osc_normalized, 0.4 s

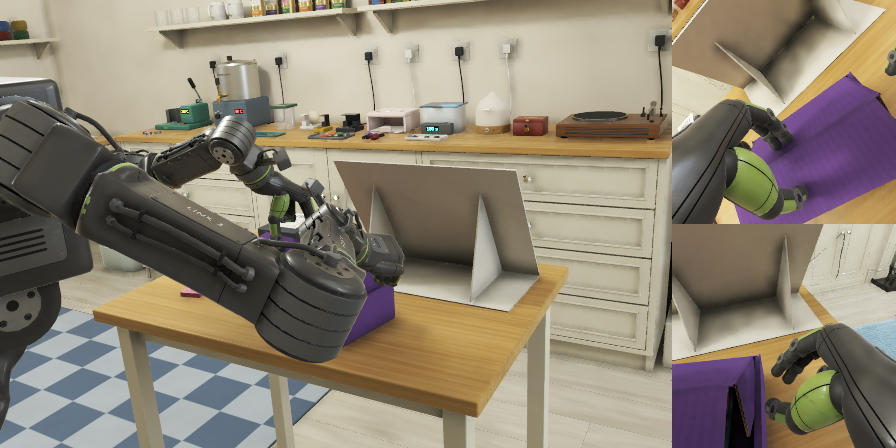R 543 -138 927, 24 58 -78, 95 -29 8, 22, tips 15 28 124, 24 65 126, 7 65 126, -10 40 66, -22 39 60. L 496 14 971, -4 -1 -100, -99 -13 5, 47, tips 15 -16 124, 24 -78 125, 7 -78 125, -10 -40 66, -21 -39 59. Base. Camera -116 -925 1335, 58 76 -29, 78 -62 -8

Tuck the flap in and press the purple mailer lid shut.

[0.056, 0.112, -0.081, -0.236, 0.105, 0.365, 0.55, 0.000, 0.000, 0.000, 0.000, 0.000, 0.000, 0.000, 0.000, 0.000, 0.000, 0.000, 0.000, 0.000, 0.000, 0.000, 0.000, 0.000, 0.000, 0.000, 0.000, 0.000, 0.02, 0.000, 0.000, 0.000, 0.000, 0.000, 0.000, 0.000, 0.000, 0.000, 0.000, 0.000, 0.000, 0.000, 0.000, 0.000, 0.000, 0.000, 0.000]
